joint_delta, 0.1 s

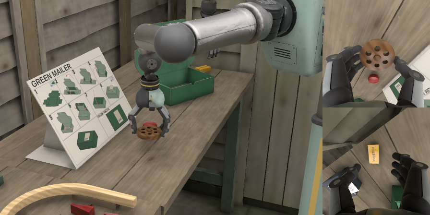R joints 102 19 -129 54 -65 21 -48, 712 -294 109, 11 -11 -99, -99 8 -12, 76, tips 0 -47 145, 23 46 146, 0 46 147, -23 45 146. L joints 101 93 -113 128 -81 -8 -9, 323 445 70, 0 0 -100, 68 73 0, 78, tips 0 50 145, 23 -42 147, 0 -46 146, -23 -38 146. Torso joints 726. Base. Camera -632 1334 702, 66 -65 -39, -70 -71 1

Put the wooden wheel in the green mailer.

R499498499498500501499501t500499499i500500500m500501500r500500500 L507502514503479513505485t500477498i500513499m500513500r500512499 B500500500
